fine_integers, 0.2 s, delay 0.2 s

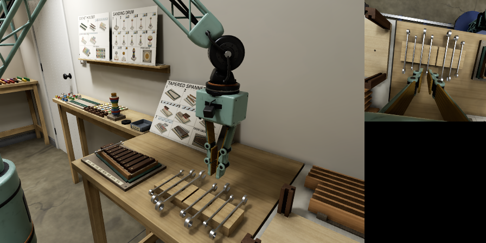R 528 -609 108, -1 2 -100, -1 100 2, 15. Base. Camera 12 -930 481, 70 62 -34, 66 -75 -1
52835,-60927,10829,158,-31333,-292,1500,0,0,0

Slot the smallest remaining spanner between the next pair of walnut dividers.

52884,-66600,8622,37,-31439,-16,1499,2,9,2
